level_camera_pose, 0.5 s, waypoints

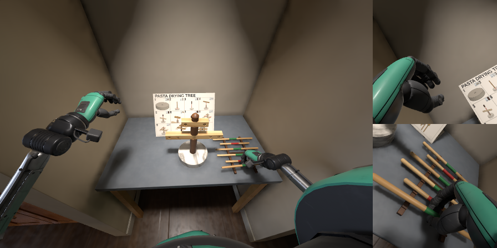R 329 621 358, 0 100 -1, -12 1 99, 7, tips 15 36 124, 23 57 125, 7 57 125, -10 41 57, -22 41 51. L -265 270 400, 20 63 75, -3 77 -63, 20, tips 15 -30 125, 21 -64 125, 4 -64 125, -12 -65 122, -28 -67 109. Base. Head -15 40. Camera 671, 0 67 74, 100 -1 0
R582655340500600499488501599007t500500500i500500500m500500500r500500500l500500500 L434567350520563575497577437020t500500500i500500500m500500500r500500500l500500500 B500500500 E500500

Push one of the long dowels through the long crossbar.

R575642341498600493453506588000t501510497i499495498m499495498r500502499l500500499 Lt500501500i500499500
